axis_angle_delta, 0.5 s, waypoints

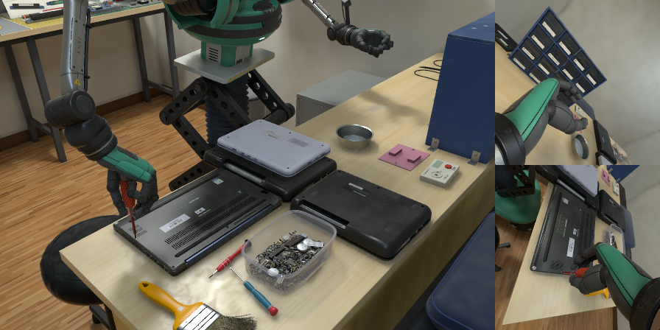R 209 -648 89, -1 -23 -97, 55 81 -20, 10, tips 16 33 124, 24 59 125, 6 56 125, -10 43 56, -22 42 51. L 363 212 207, 37 -93 -2, -93 -36 -3, 42, tips 15 -18 124, 23 -75 126, 6 -75 125, -10 -40 66, -21 -39 60. Base. Camera 765 -1092 584, -47 72 -51, 84 54 -2

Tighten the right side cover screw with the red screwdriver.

right position: -0.1 0.0 -0.3; rotation: 0.05 0.03 -1.00 8.0; gripper: 0.1; thumb: 0.2 1.6 -0.5; index: -0.2 -0.9 -0.3; middle: 0.0 -0.4 -0.2; ring: 0.0 0.0 0.0; little: 0.0 0.0 0.0
left position: 0.0 0.0 0.0; gripper: 4.2; thumb: 0.0 0.0 0.0; index: 0.0 0.0 0.0; middle: 0.0 0.0 0.0; ring: 0.0 0.0 0.0; little: 0.0 0.0 0.0
base: 0.0 0.1 0.0
